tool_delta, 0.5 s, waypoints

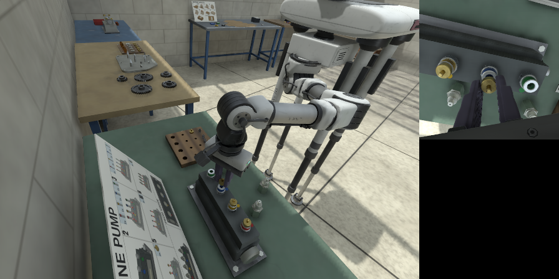R 71 435 352, 0 100 0, -80 0 59, 18. Base. Camera 596, 5 64 77, 100 -8 0

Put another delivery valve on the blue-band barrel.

R499501516500500500490
